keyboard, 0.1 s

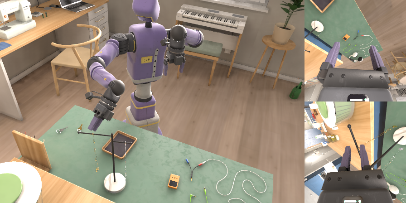R -185 694 679, -46 66 -59, 30 74 60, 20. L 131 584 941, 0 100 0, 93 0 38, 68. Camera 1819, 4 63 78, 100 -6 0

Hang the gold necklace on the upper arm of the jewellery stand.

R> d3 r9 w14 z40
